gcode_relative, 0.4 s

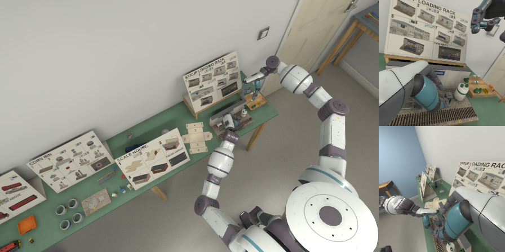R 647 -455 1127, -45 54 -71, 76 65 1, 26, tips 22 26 153, 22 90 154, 9 54 93. L 635 -365 934, -4 -71 -71, -99 10 -4, 12, tips 21 -34 153, 23 -81 154, 9 -53 91. Base. Camera 257 332 2392, 35 -26 -90, -65 -76 -4

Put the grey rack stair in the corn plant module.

T1 G91 G1 X0.0 Y0.0 Z0.0 A0.0 B0.0 C0.0 S26.7
T2 G91 G1 X1.0 Y11.0 Z2.9 A0.0 B0.0 C0.0 S12.9
T2 M100 (middle) 0.0 -0.3 1.0
